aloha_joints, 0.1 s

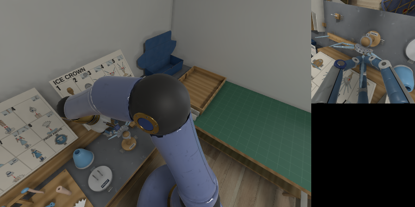R joints -42 19 10 105 -30 64 -47, 403 258 191, 28 -29 -91, -36 85 -38, 5, tips 0 -10 147, 8 5 147, -10 5 147. Torso joints 502. Base. Camera 18 135 726, 67 -14 -73, -20 -98 0
[-0.737, 0.324, 0.175, 1.840, -0.527, 1.109, -0.823, 0.03, 0.000, -0.010, 0.147, 0.008, 0.005, 0.147, -0.010, 0.005, 0.147, 0.502, 0.000, 0.000, 0.000]

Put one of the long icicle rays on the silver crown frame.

[-0.742, 0.320, 0.172, 1.860, -0.545, 1.089, -0.809, 0.00, 0.000, -0.007, 0.146, 0.004, 0.002, 0.145, -0.006, 0.003, 0.145, 0.502, 0.000, 0.000, 0.000]
